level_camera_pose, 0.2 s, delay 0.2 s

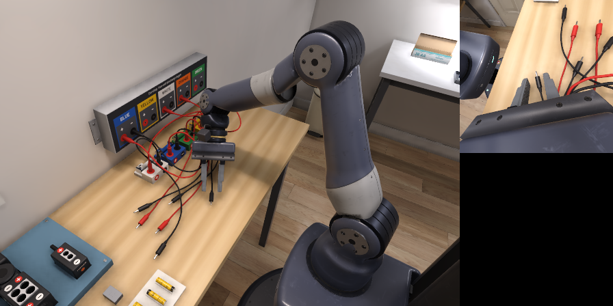R -8 584 529, 1 78 -62, -100 0 -1, 30. Base. Camera 625, 4 66 75, 100 -7 0
R498646382501578438400500499030 B500500500

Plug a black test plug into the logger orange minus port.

R498651382499580439400500501017
